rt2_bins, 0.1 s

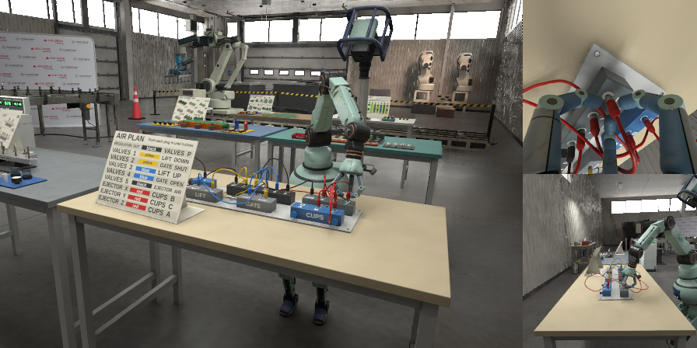R 504 281 69, 29 -1 -96, 96 6 29, 28, tips 0 -21 134, 18 11 132, -20 11 133. Base. Camera 1882 532 510, -88 -39 -25, -41 91 3

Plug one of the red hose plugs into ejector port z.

0 129 128 130 128 147 128 205 128 128 128 128 128 128 128 128 128 128 128 128
